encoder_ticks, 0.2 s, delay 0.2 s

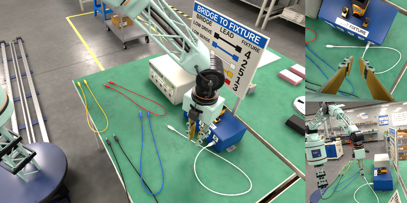R joints -19 71 63 0 46 -55, 982 330 113, 2 1 -100, 96 -28 1, 28. Torso joints 321. Base. Camera 1057 -214 841, -32 63 -71, 89 46 1
1831,2853,2760,2050,2566,1428,28,321,0,0,2048

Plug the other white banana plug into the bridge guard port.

1808,2826,2832,2049,2534,1122,28,321,0,0,2048
